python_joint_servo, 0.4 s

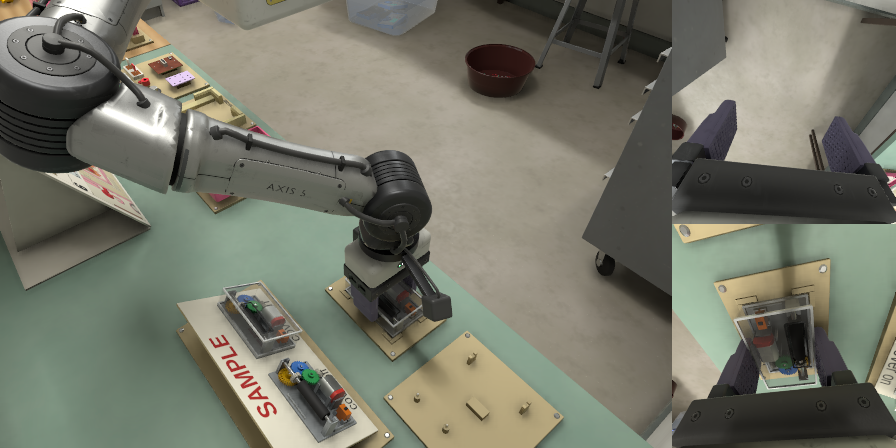R joints 88 42 -115 101 83 -65 61, 508 -223 31, 0 0 -100, 0 -100 0, 57. L joints 87 46 -74 71 84 -102 24, 626 383 252, 0 0 -100, 0 -100 0, 94. Torso joints 306. Camera 786 -500 571, -56 41 -72, 62 79 -3
right.servo_j([1.543, 0.733, -1.999, 1.768, 1.454, -1.134, 1.070])
right.gripper.move(0.057)
left.servo_j([1.522, 0.806, -1.295, 1.237, 1.458, -1.786, 0.415])
left.gripper.move(0.094)
torso.move(0.306)

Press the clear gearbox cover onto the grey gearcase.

right.servo_j([1.533, 0.731, -2.002, 1.765, 1.443, -1.129, 1.074])
right.gripper.move(0.048)
left.servo_j([1.525, 0.808, -1.295, 1.238, 1.460, -1.790, 0.415])
torso.move(0.305)
